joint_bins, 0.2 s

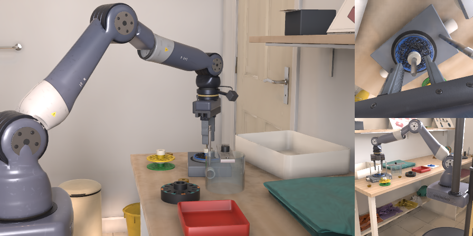R joints -25 50 54 0 75 60, 588 243 94, 1 0 -100, -57 -82 0, 42. Torso joints 419. Camera 162 -1097 391, 24 96 -16, 97 -24 0

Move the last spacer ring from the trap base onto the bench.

128 132 133 128 119 128 96 128
